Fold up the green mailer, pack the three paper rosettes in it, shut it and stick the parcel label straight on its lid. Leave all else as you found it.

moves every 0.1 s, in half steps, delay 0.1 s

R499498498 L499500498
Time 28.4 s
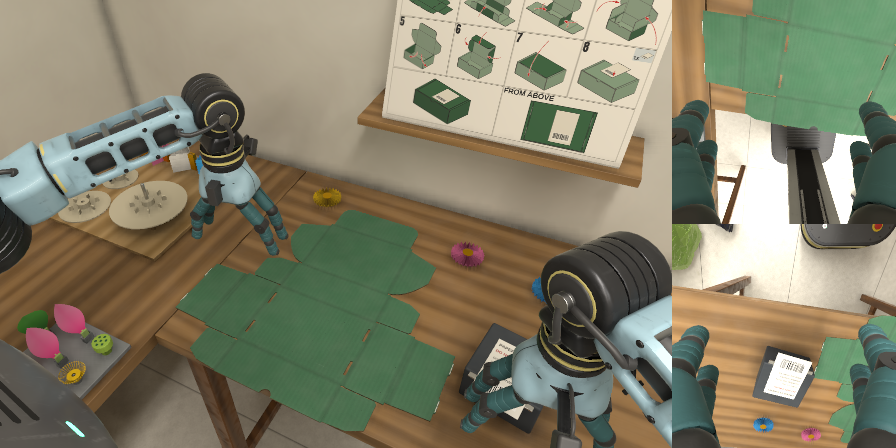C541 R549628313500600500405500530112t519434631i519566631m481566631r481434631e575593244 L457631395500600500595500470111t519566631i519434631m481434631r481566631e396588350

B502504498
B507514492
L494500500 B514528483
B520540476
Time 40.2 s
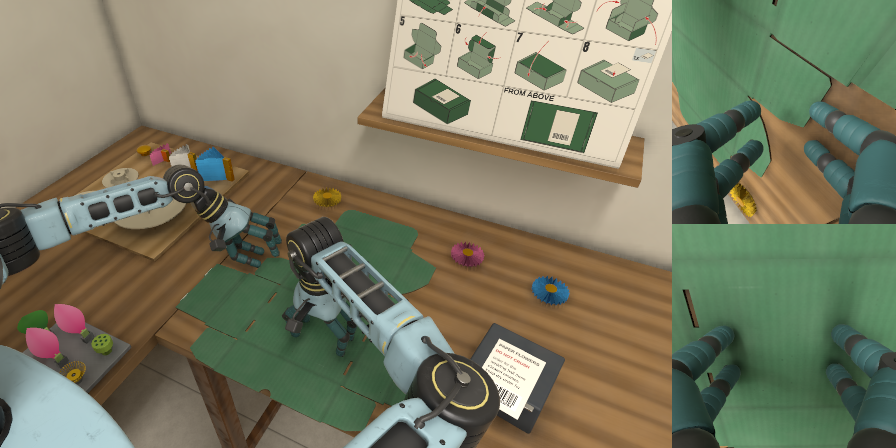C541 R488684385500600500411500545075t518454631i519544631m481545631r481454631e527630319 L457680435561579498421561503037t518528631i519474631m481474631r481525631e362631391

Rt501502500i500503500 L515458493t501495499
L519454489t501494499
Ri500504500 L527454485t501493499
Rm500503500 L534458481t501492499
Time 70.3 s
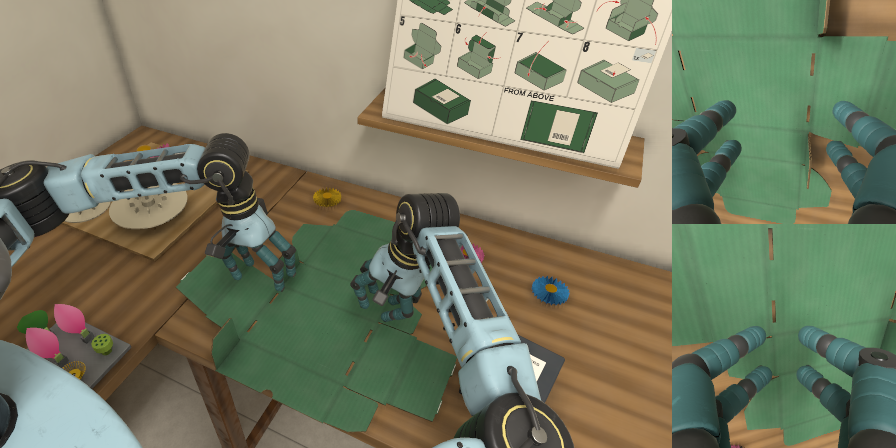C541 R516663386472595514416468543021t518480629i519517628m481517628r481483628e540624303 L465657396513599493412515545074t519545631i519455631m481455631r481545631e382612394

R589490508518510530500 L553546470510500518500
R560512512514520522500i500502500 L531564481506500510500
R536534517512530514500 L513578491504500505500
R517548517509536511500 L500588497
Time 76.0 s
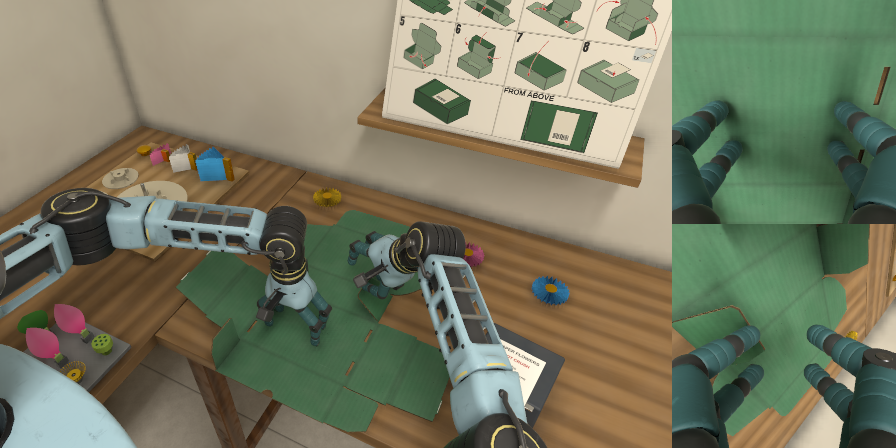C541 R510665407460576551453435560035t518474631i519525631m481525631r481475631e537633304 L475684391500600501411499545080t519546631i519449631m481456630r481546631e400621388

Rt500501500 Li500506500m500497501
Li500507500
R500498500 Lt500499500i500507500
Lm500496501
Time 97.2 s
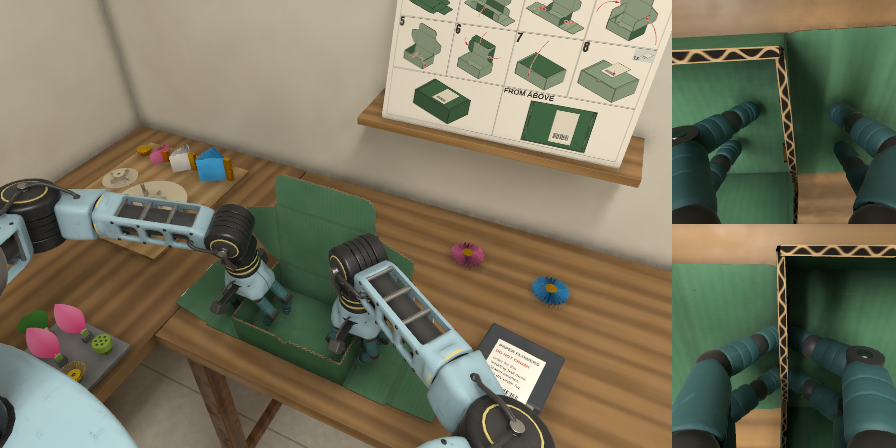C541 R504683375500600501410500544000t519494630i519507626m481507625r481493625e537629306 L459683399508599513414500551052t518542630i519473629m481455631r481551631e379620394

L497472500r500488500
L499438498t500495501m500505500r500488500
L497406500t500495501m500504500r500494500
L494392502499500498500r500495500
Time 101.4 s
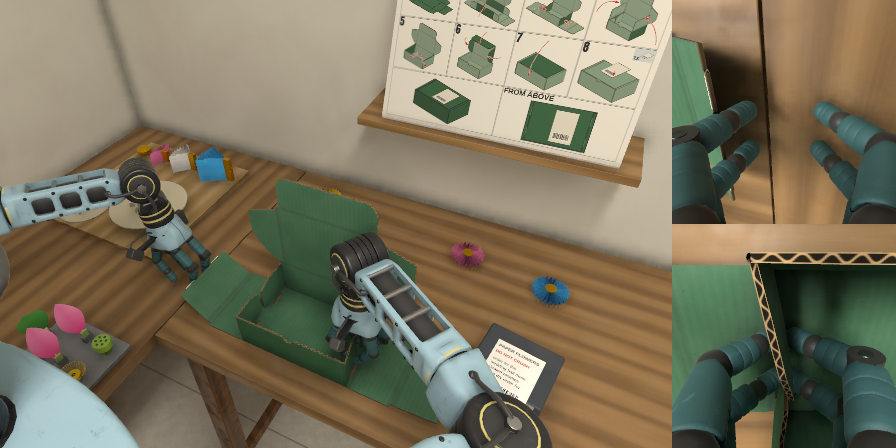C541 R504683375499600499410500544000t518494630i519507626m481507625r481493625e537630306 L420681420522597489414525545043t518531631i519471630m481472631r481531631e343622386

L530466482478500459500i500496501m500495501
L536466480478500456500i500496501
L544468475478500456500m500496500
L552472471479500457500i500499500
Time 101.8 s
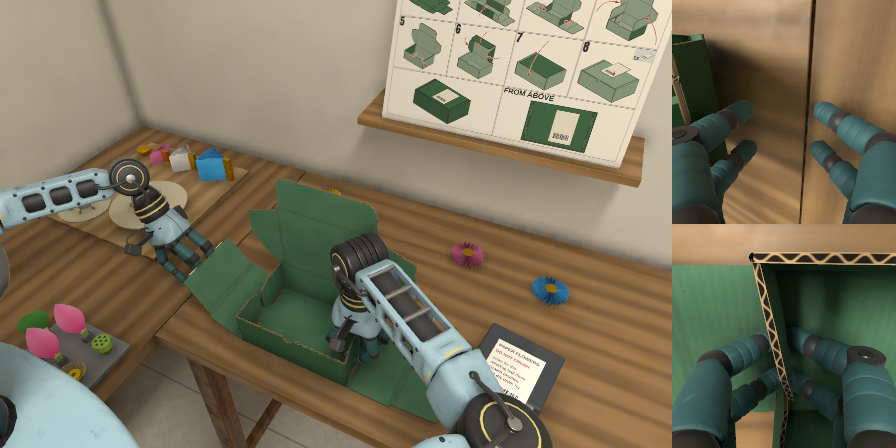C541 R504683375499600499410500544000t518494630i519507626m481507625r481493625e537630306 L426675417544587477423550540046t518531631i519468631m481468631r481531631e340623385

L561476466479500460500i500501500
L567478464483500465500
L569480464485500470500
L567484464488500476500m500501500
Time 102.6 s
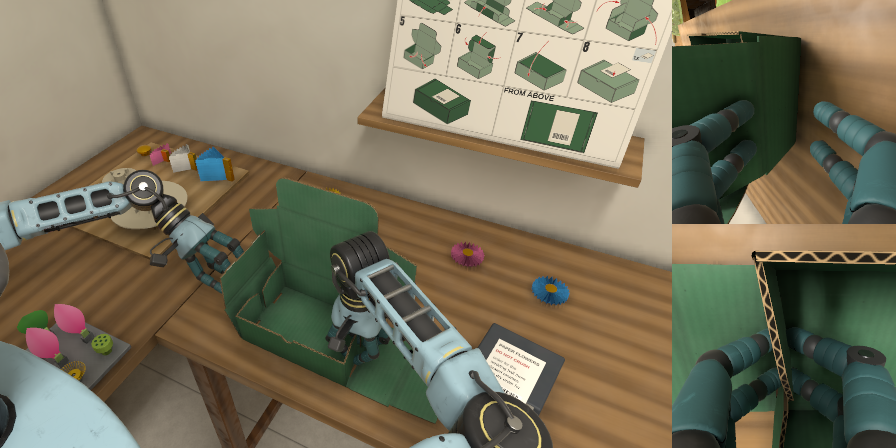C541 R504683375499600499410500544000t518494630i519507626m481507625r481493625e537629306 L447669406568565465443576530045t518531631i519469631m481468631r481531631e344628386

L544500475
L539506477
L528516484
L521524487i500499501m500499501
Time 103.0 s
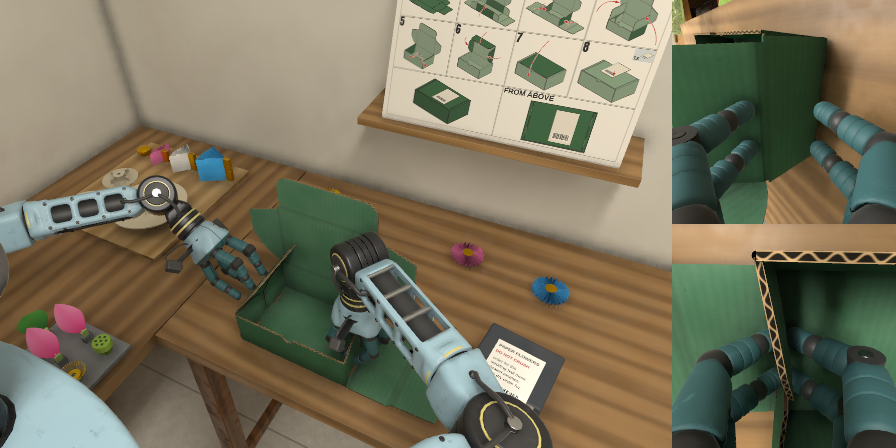C541 R504683375499600499410500544000t518494630i519507626m481507625r481493625e537629306 L454669402568564465443577530044t518531631i519470630m481470631r481531631e348629387

L513530491500500500500
L508532493
L503528495i500499501
hold
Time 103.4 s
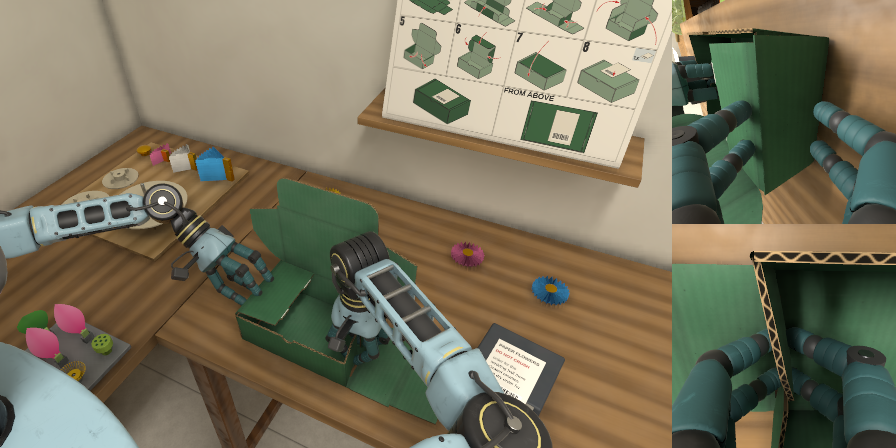C541 R504683375499600499410500544000t518494630i519507626m481507625r481493625e537629306 L456672401569563464444577529047t518531631i519467631m481467631r481531631e350630387

Li500503500
Li500505500m500505500
Li500506500
Li500507500m500506500
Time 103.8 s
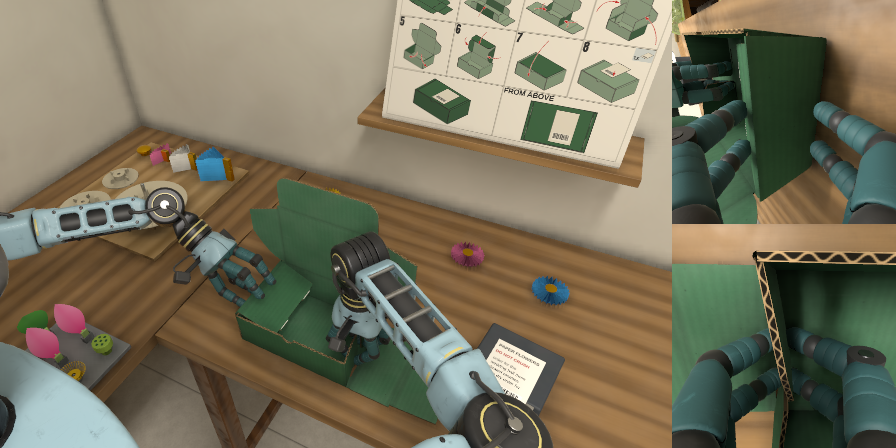C541 R504683375499600499410500544000t518494630i519507626m481507625r481493625e537629306 L457674401569563464444577529049t518531631i519465632m481465632r481531631e350631387

Li500507499m500507499
Li500508499m500508499
L502504499501500504500t500495500i500502499m500502499r500495500
L510500497509502516500i500500499m500500499
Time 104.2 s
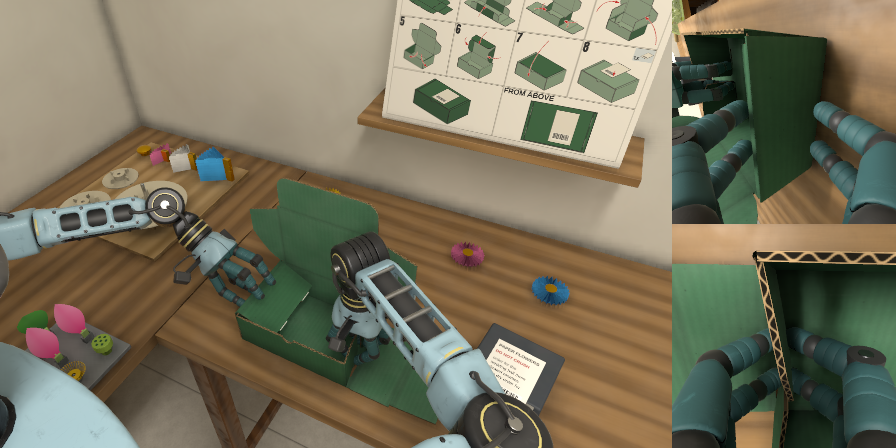C541 R504683375499600499410500544000t518494630i519507626m481507625r481493625e537629306 L457674401569563465444577529048t518531631i519466631m481466631r481531631e350631387

L522496492516502531500t500495500i500499500m500499500r500495500
L529494488526502549500t500495500r500495500
L530496485532500562500t500498500r500498500
L524502488538500572500t500495499i500510499m500510499r500492498
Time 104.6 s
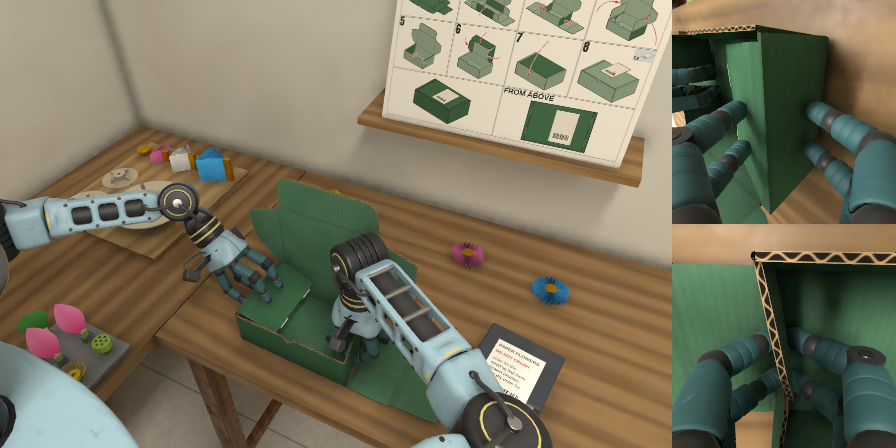C541 R504683375499600499410500544000t518494630i519507626m481507625r481493625e537629306 L460674400555578470431563537043t518524631i519464631m481464631r481525631e356627390

R499502498 L516508491542500577500
L513510494546500582500t500495499i500511499m500511499r500492498
L513510494546500582500t500495499i500506500m500506500r500493499
L510510494539498570500i500504500
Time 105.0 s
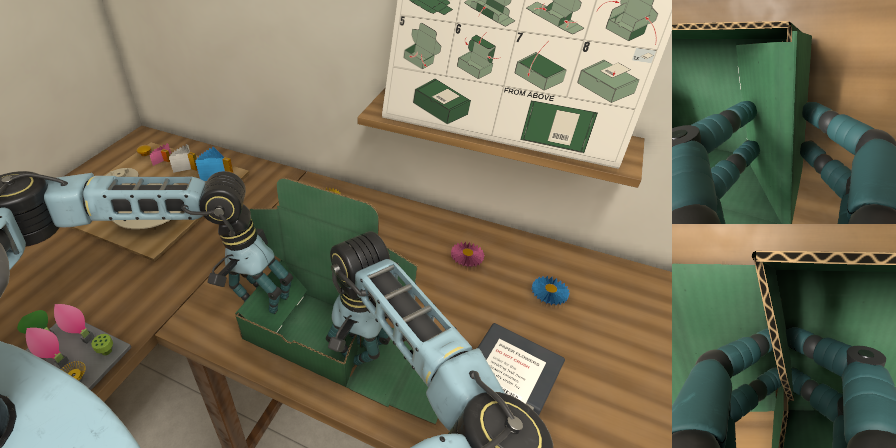C541 R504683375499600499410500544000t518494630i519507626m481507625r481493625e537629306 L462676399515599491413517546032t518521630i519472630m481472630r481521630e375617394

L509510495527498550500t500496499i500503500m500503500r500493499
L505508496516500528500t500495498i500504499m500504499r500492497
Lt500494498i500504499m500504499r500491497
Lt500490498i500508498m500508498r500487496
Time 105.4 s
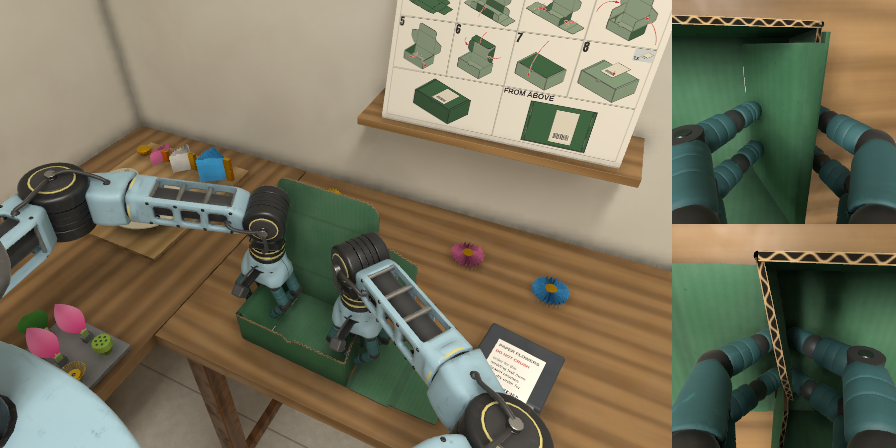C541 R504683375499600499410500544000t518494630i519507626m481507625r481493625e537629306 L462677399487599507412485546028t518520630i519476630m481475630r481519630e393612391

Lt500490498i500508498m500509498r500486496
Lt500490498i500509498m500510498r500485496
Lt500491497i500509498m500509498r500486495
Lt500491497
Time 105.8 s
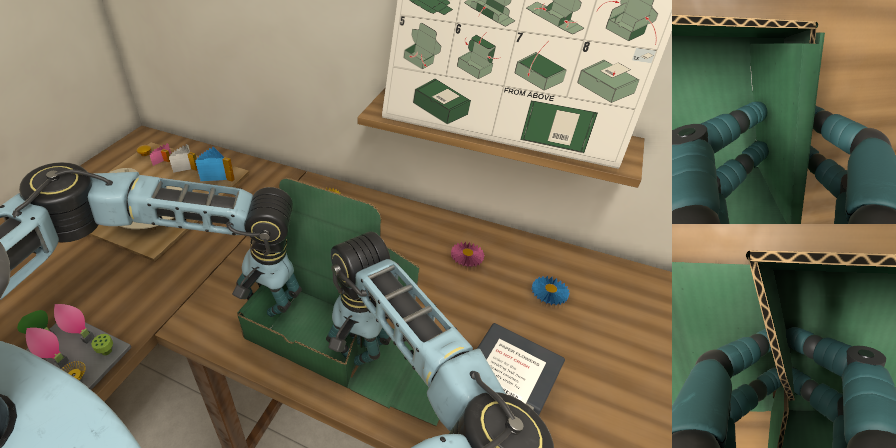C541 R505683375499600499410500544000t518494630i519507626m481507625r481493625e537629306 L462677399486599508413483546019t518516630i519480629m481480629r481515630e394612391

L499500496496500495500t500489496i500510497m500511497r500484493
L497498497493500492500t500488496i500511497m500512497r500482493
L493498498490500485500t500487495i500512496m500513496r500481492
L492496499489500481500i500514496m500515495r500481491
L492494499486502475500t500488495i500516495m500517494r500481491
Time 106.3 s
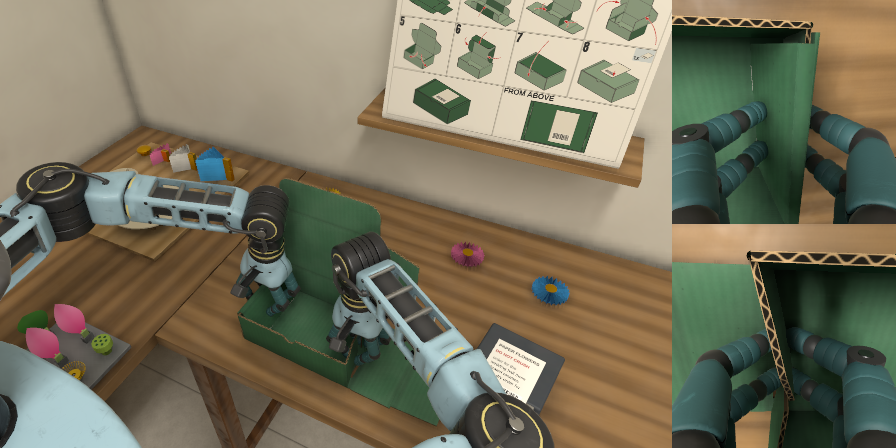C541 R505683375499600499410500544000t518494630i519507626m481507625r481493625e537629306 L462677399489599506412487546018t518514629i519480630m481479630r481514629e392612392

L491494502485502473500t500488495i500517494m500518493r500481491
L491494502486502475500t500488495i500519492m500519492r500481490
L491494502487500479500i500519492m500520492r500481490
L494496500491500484500i500519491m500519491
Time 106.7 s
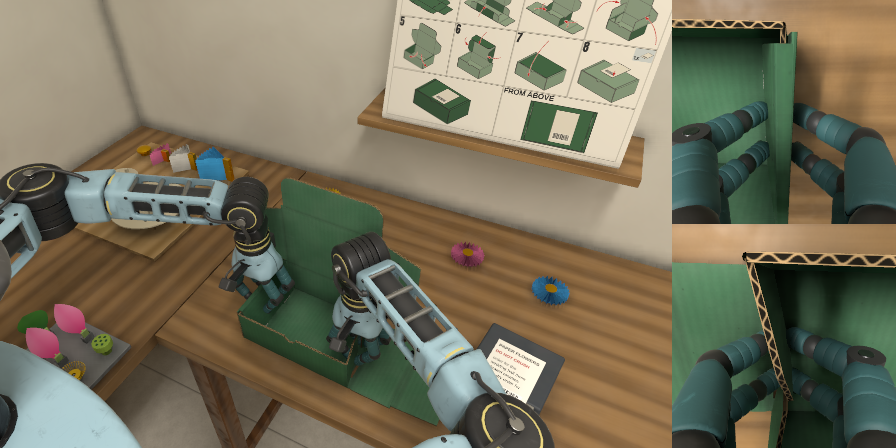C541 R505683375499600499410500544000t518494630i519507626m481507625r481493625e537629306 L461676400503600499412503547010t518510628i519482629m481482629r481509628e383614394

Lt500488495i500519491m500520491r500480490
Li500520491m500520490
Lt500487495i500521490m500522489r500479489
Lt500487494i500522489m500523488r500478488
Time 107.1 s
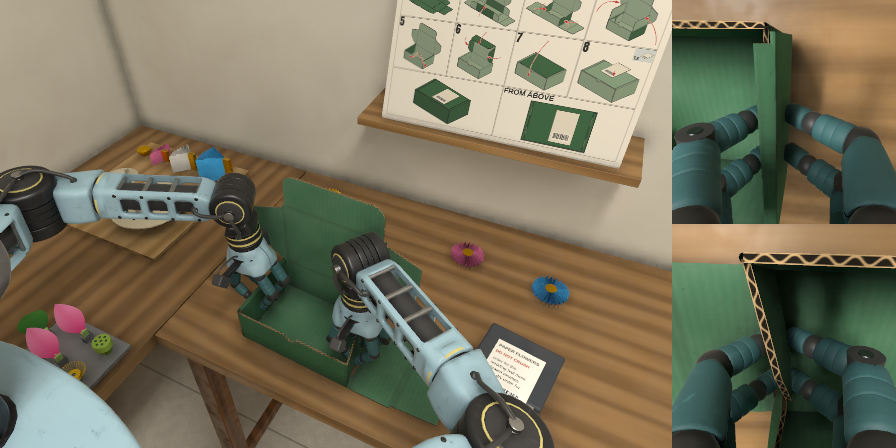C541 R505683375499600499410500544000t518494630i519507626m481507625r481493625e537629306 L460676400509599496412510546003t518506627i519486628m481486628r481506627e379615394

Lt500486493i500524487m500524487r500477486
R499502498t500501500 L502502496501500504500t500492496i500515493m500516493r500486492
R503502497 L508510493506500513500t500499499i500503499m500503499r500498499
R508504493t501502499 L509516492508500519500t500502500i500498500m500498500r500502500
R512504492t501507496i500487493 L508512493507500515500t500504500i500496500m500496500r500504500
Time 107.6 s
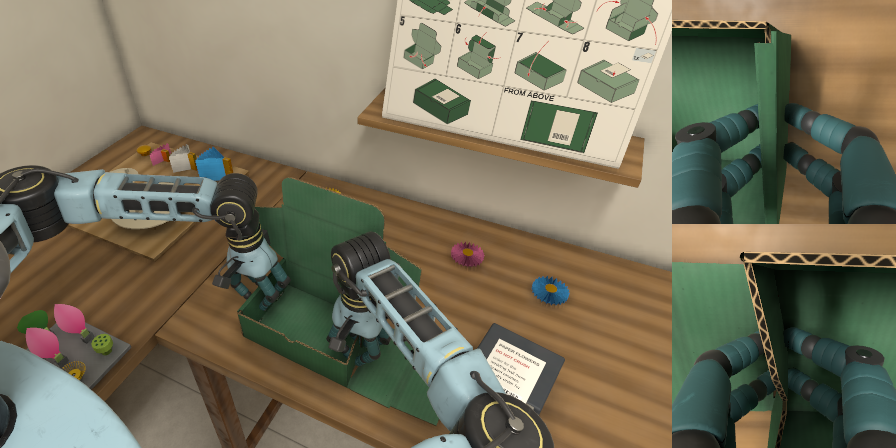C541 R505683375499600499410500544000t518491632i519505626m481507625r481493625e537629306 L460676400507600497412507546004t518507627i519486629m481486629r481506627e381614394

R512504492t501512494i500488493r500514492 Lt500510501i500491501m500491501r500510501
Rt501516492 L500500497t500516502i500487501m500487501r500516502
L499490498t500516503i500492502m500492502r500517503
L499466498t500509502i500496501m500497501r500510502
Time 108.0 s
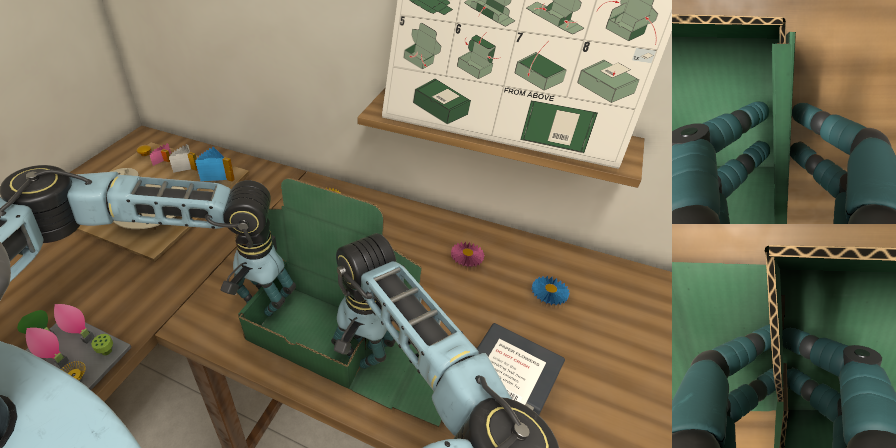C541 R506683374499600499410500544000t519491631i519505626m481507625r481493625e538629305 L461678399500600500411500546021t518516629i519479630m481478629r481515629e385614393

L497442500m500500501
Rt499503499 L496424501
Rt499506499 L491424505501500502500
Rt498508498 L479436510502500506500
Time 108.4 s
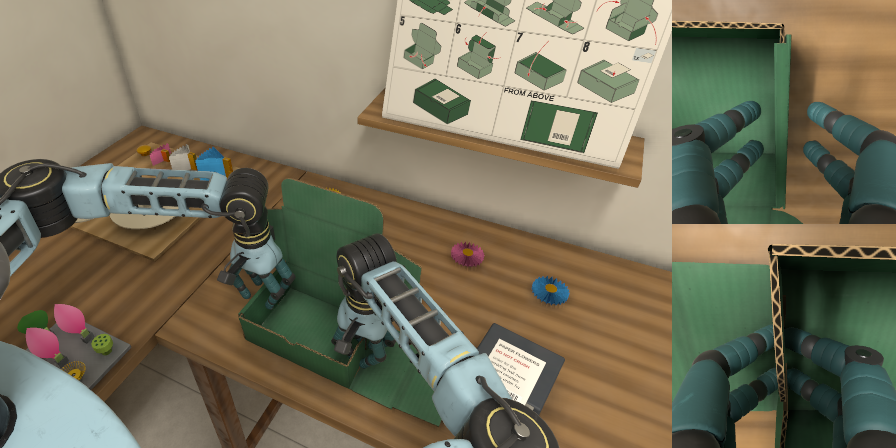C541 R507683374499600499410500544000t519492630i519505626m481507625r481493625e538629305 L461670399500600500411500546034t518526631i519475631m481475631r481525631e384611393

Rt499513496 L474456512502502509500
Rt499516494 L474480512503500510500
Rt500518492 L481500508505500509500
L488520505
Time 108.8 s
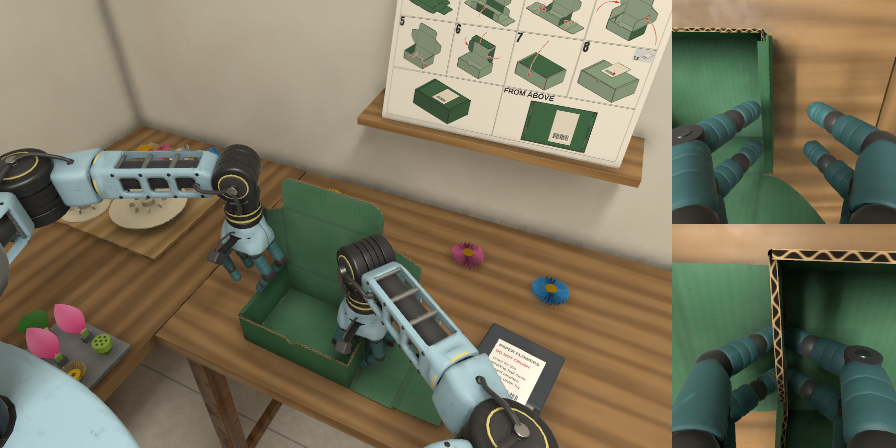C541 R507683374499600499410500544000t518492632i519506626m481507625r481493625e538629305 L457661401497600502412496547034t518525631i519475631m481475631r481525631e383607393

L496530501
L497536500
L497532500
L497532500i500499501m500499501
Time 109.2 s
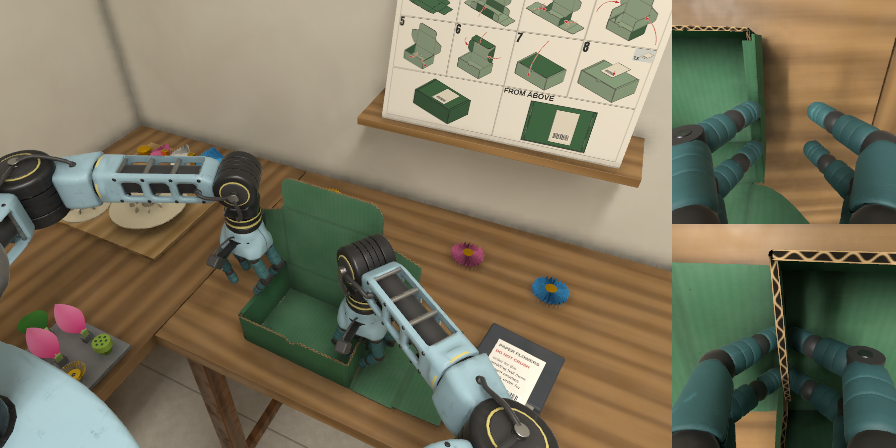C541 R507683374499600499410500544000t518494631i519507626m481507625r481493625e538629305 L456665402495600503412494547034t518525631i519475630m481476630r481525631e383608393

L496534501e504504499
Lm500497502e507502499
L494522502i500496503m500495502
L496504501i500495504m500495503
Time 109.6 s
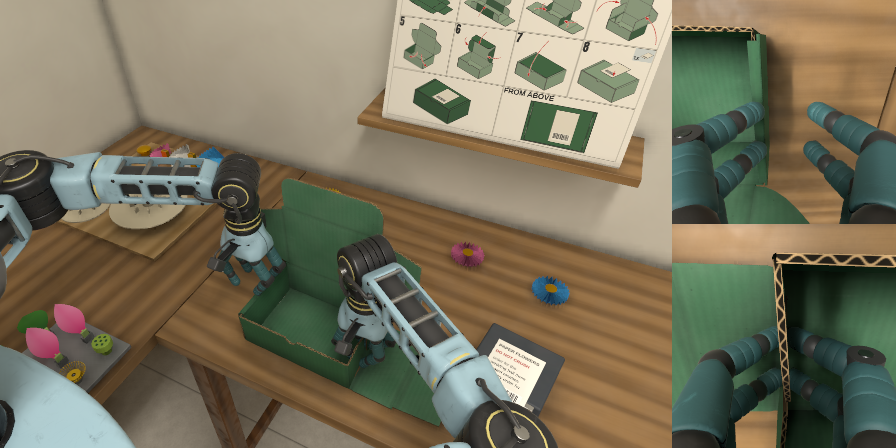C541 R507683374499600499410500544000t518494631i519508627m481507625r481493625e538630305 L457665402497600503412496547031t518525631i519478629m481478629r481525631e383607393

L503484495500500503500i500494504m500494503
L525468476498500501500m500494503
L550460454497500497500m500496502
L573468435499500496500i500501500m500501500
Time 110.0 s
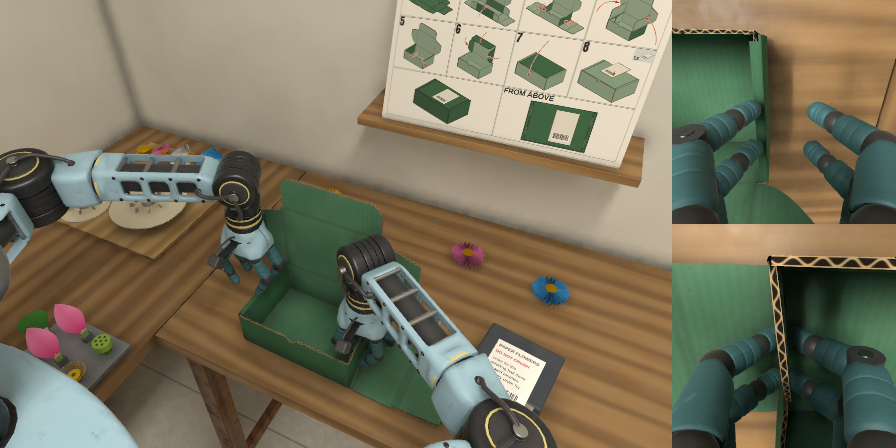C541 R506683374499600499410500544000t518494631i519508627m481507625r481493625e538630305 L458664401496600502412496546036t518525631i519473632m481473632r481525631e384606393

L581482428498500494500i500502499m500502499
L573494435498500494500
L555498450m500502499
R499502498 L531500471499500496500i500501499
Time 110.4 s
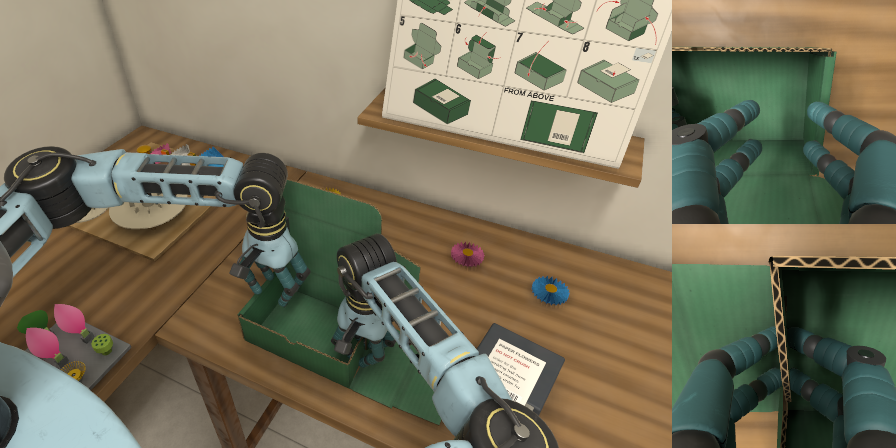C541 R507683374499600499410500544000t518494631i519508627m481507625r481493625e538630305 L470660390498600501412498547035t518525631i519474632m481474632r481525631e394605390

L512500487
hold
hold
hold
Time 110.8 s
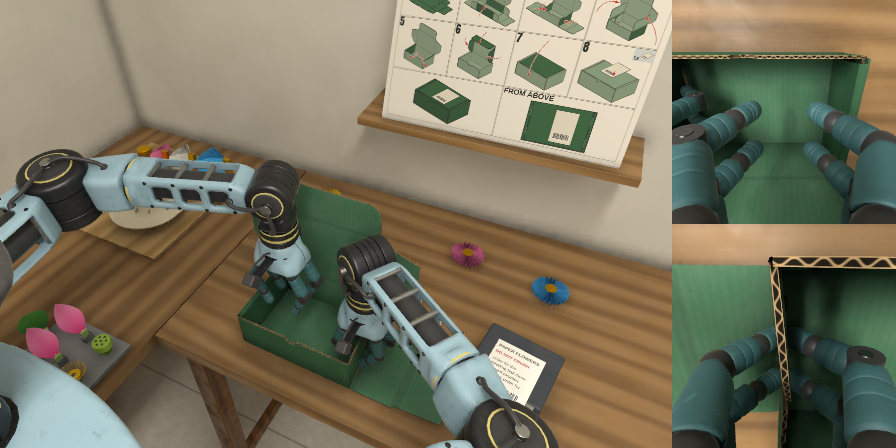C541 R507683374499600499410500544000t518494631i519508627m481507625r481493625e538630305 L474660387500600500411500547034t518525631i519475631m481475631r481525631e398605389

hold
hold
L496500501
hold
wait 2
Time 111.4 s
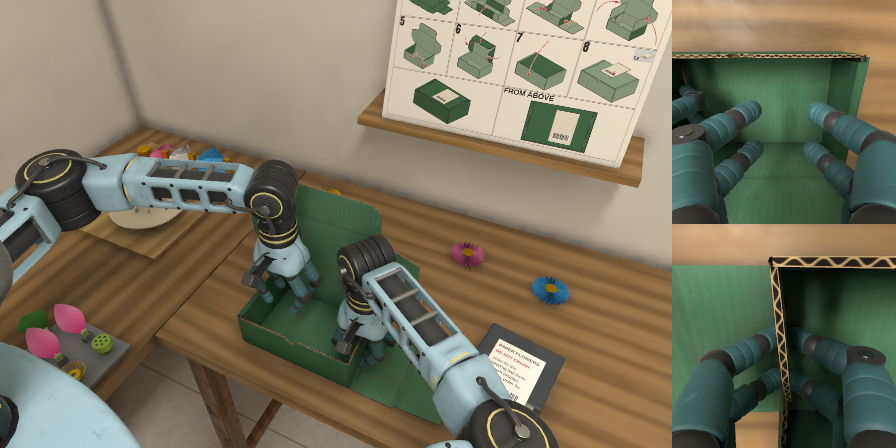C541 R507683374499600499410500544000t518494631i519508627m481507625r481493625e538630305 L474660387500600500412500547034t518525631i519475631m481475631r481525631e398605389

Rt501500499i500487494m500489494r500512494 Lt500504501i500496500m500496500r500505501
Ri500494498m500495498r500505498 Lt500513501i500487500m500487500r500513501
Rt500500499i500501500m500501500r500499500 Lm500488500
Rt500499499i500504500m500503500r500497500
Rt500498499i500506500m500504500r500496500
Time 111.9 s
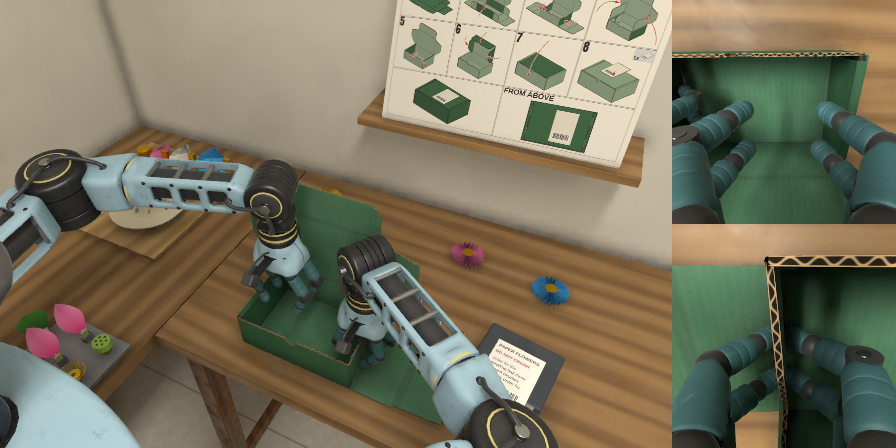C541 R507683374499600499410500544000t518491631i519507627m481507625r481492625e538630305 L474660387500600500411500547052t518535632i519466631m481466631r481534632e397605389

Rt500481500i500518503m500518504r500482504
Rt500478500i500519504m500519505r500481505
Rt500477500i500513504m500514505r500486505
Rt501485499i500504502m500505502r500496502
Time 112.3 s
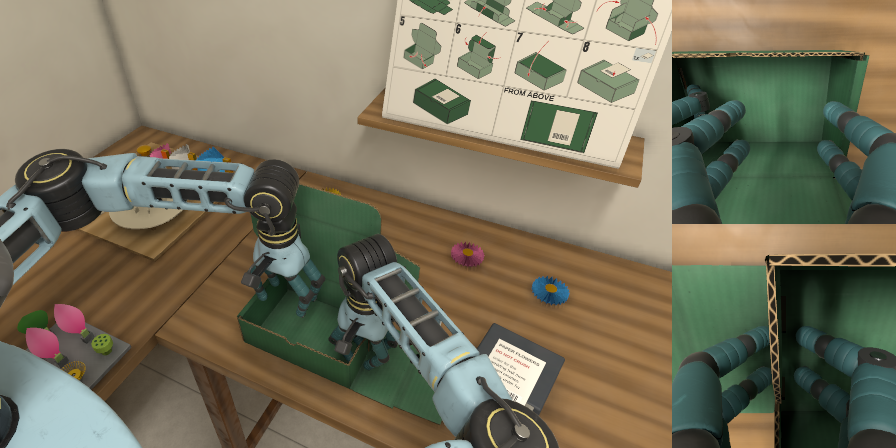C541 R507684374499600499410500544025t518480631i519521629m481520628r481480628e538630305 L474660387500600500411500547059t518538632i519462631m481463631r481537632e397605389

Rt501491499i500500501m500500501r500500501
Rt500503500m500500501
Rt500508501r500499501
Rt500509501
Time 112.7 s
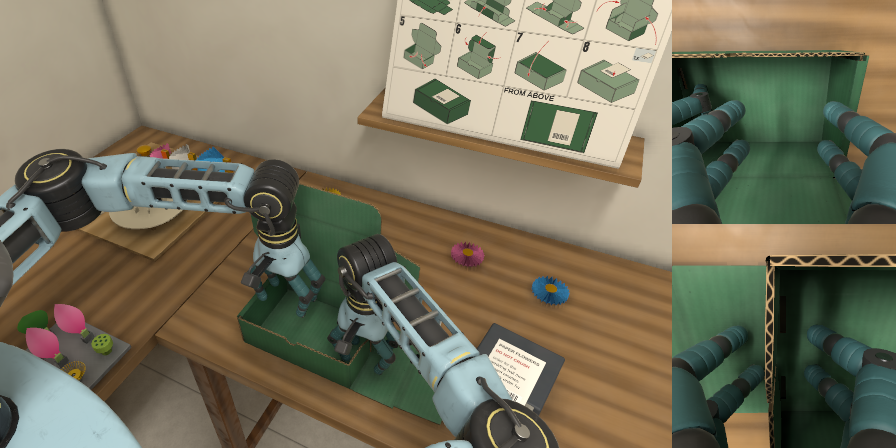C541 R507684374499600499410500544044t519465630i519526631m481525630r481475630e538630305 L474660387500600500411500547059t518538632i519462631m481463631r481538632e397605389

Rr500499501
hold
hold
Rr500498501
R499492498 L500512500
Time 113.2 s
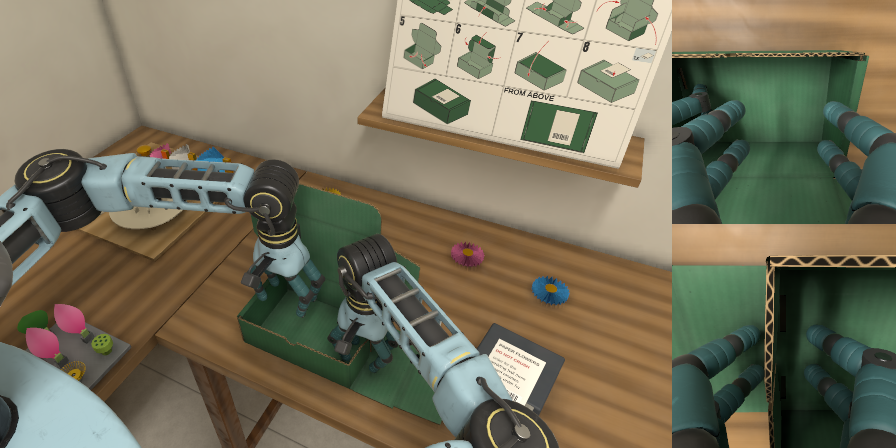C541 R507683374499600499410500544035t519474631i519525631m481525631r481475631e538630305 L474660387500600500411500547059t518538632i519462631m481463631r481538632e397605389

R499480498 L501526502
R499460498 L502550506
R499442498r500500499 L505570509500498500500
R499432498 L506584513
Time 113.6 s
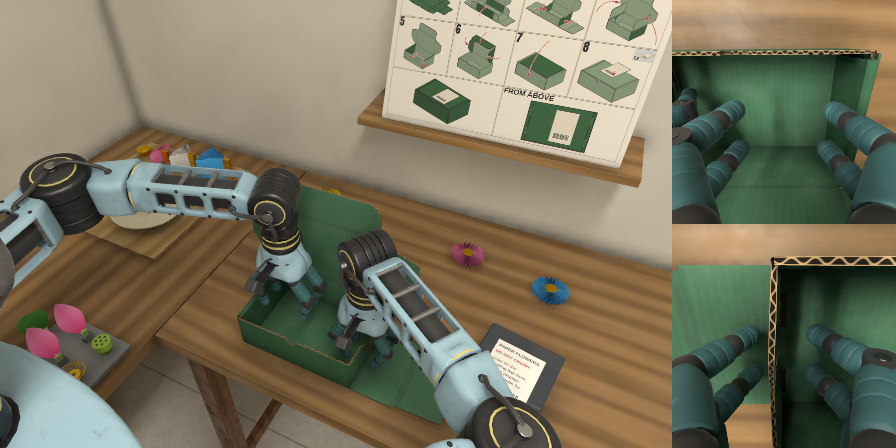C541 R507680374499600499410500544035t519474631i519525631m481526631r481474632e538629305 L475665388500600500411500547059t518538632i519462631m481463631r481538632e398607389

R499428498 L510586518
R497430500 L509576516
R499432498 L505562515
R500444497501502504500 L493538514
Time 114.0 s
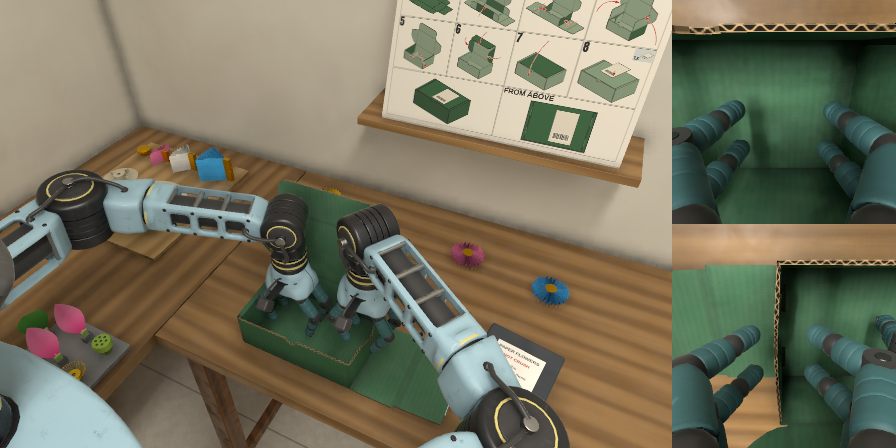C541 R507668374499600499410499544035t519474631i519525631m481526631r481474631e539624306 L476679391499600500411500546059t518538632i519462631m481463631r481538632e400614389

R506458498505502509500 L477518517
R509476498509502516500 L459506522
R511486498511502519500 L440500528
R512492495511502519500 L429498534
